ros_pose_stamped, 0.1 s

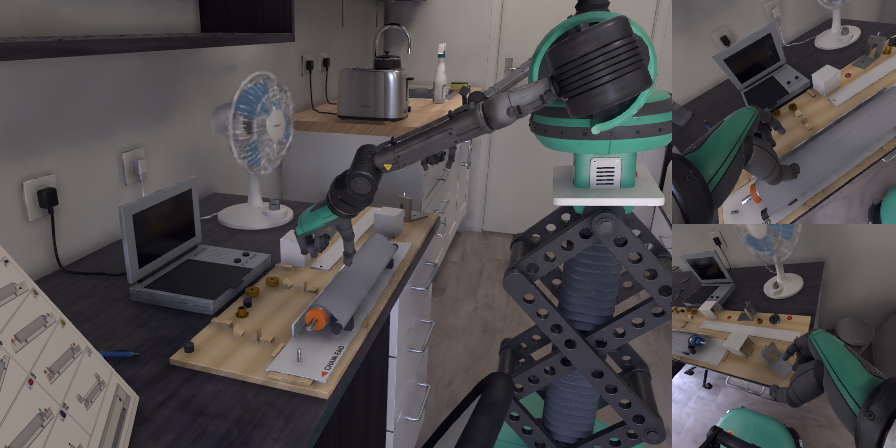R 363 -249 152, -14 69 -71, 98 1 -18, 28, tips 15 17 124, 16 77 126, 6 44 74, -10 41 66, -21 39 60. L 430 395 128, -5 -29 -96, -99 17 0, 34, tips 15 -13 124, 15 -81 125, 6 -43 74, -10 -40 66, -21 -39 59. Base. Camera 97 1270 511, 33 -89 -33, -94 -34 0
right_pose: {position: {x: 0.3633, y: -0.2489, z: 0.1522}, orientation: {x: -0.676, y: -0.632, z: -0.201, w: 0.322}}
right_gripper: {position: 0.0283}
right_thumb: {thumb_x: 0.0148, thumb_y: 0.0168, thumb_z: 0.1242}
right_index: {index_x: 0.0155, index_y: 0.0766, index_z: 0.1255}
right_middle: {middle_x: 0.0065, middle_y: 0.0436, middle_z: 0.0739}
right_ring: {ring_x: -0.0095, ring_y: 0.0406, ring_z: 0.0658}
right_little: {little_x: -0.0210, little_y: 0.0389, little_z: 0.0599}
left_pose: {position: {x: 0.4297, y: 0.3952, z: 0.1282}, orientation: {x: 0.637, y: -0.756, z: 0.097, w: 0.112}}
left_gripper: {position: 0.0345}
left_thumb: {thumb_x: 0.0149, thumb_y: -0.0127, thumb_z: 0.1242}
left_index: {index_x: 0.0149, index_y: -0.0810, index_z: 0.1252}
left_middle: {middle_x: 0.0065, middle_y: -0.0433, middle_z: 0.0738}
left_ring: {ring_x: -0.0099, ring_y: -0.0404, ring_z: 0.0660}
left_little: {little_x: -0.0210, little_y: -0.0394, little_z: 0.0593}
base: {forward: 0.0000, left: 0.0000, turn_left: 0.000}

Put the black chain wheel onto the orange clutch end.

right_pose: {position: {x: 0.3633, y: -0.2489, z: 0.1519}, orientation: {x: -0.676, y: -0.632, z: -0.201, w: 0.322}}
right_gripper: {position: 0.0278}
right_thumb: {thumb_x: 0.0148, thumb_y: 0.0165, thumb_z: 0.1242}
right_middle: {middle_x: 0.0065, middle_y: 0.0436, middle_z: 0.0736}
right_little: {little_x: -0.0207, little_y: 0.0388, little_z: 0.0599}
left_pose: {position: {x: 0.4374, y: 0.3374, z: 0.1375}, orientation: {x: 0.597, y: -0.797, z: 0.078, w: 0.048}}
left_gripper: {position: 0.0348}
left_thumb: {thumb_x: 0.0151, thumb_y: -0.0124, thumb_z: 0.1242}
left_index: {index_x: 0.0150, index_y: -0.0812, index_z: 0.1253}
left_middle: {middle_x: 0.0065, middle_y: -0.0435, middle_z: 0.0736}
left_little: {little_x: -0.0214, little_y: -0.0395, little_z: 0.0587}
base: {forward: 0.0001, left: 0.0002, turn_left: 0.000}
